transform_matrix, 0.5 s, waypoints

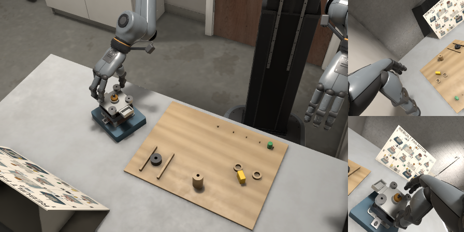R 409 -545 127, 15 -9 -99, 85 -49 17, 79, tips 16 -3 123, 28 92 125, 6 93 125, -13 40 67. L 520 60 316, 0 0 -100, -93 36 0, 96, tips 17 13 122, 29 -106 123, 6 -107 125, -18 -107 121. Base. Camera 1204 -131 1038, -62 -16 -77, -21 98 -3
right matrix: 0.501 0.853 0.146 0.409 0.866 -0.493 -0.088 -0.545 -0.003 0.170 -0.985 0.127; gripper: 0.079; thumb: 0.016 -0.003 0.123; index: 0.028 0.092 0.125; middle: 0.006 0.093 0.125; ring: -0.013 0.040 0.067
left matrix: -0.365 -0.931 0.002 0.520 -0.931 0.365 -0.001 0.060 0.000 -0.002 -1.000 0.316; gripper: 0.096; thumb: 0.017 0.013 0.122; index: 0.029 -0.106 0.123; middle: 0.006 -0.107 0.125; ring: -0.018 -0.107 0.121
base: 0.000 0.000 0.000

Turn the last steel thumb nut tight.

right matrix: 0.501 0.853 0.147 0.429 0.866 -0.493 -0.089 -0.558 -0.003 0.171 -0.985 0.128; gripper: 0.072; thumb: 0.017 0.005 0.124
left matrix: -0.364 -0.931 0.002 0.521 -0.931 0.364 -0.002 0.060 0.001 -0.002 -1.000 0.316
base: 0.000 0.000 0.001
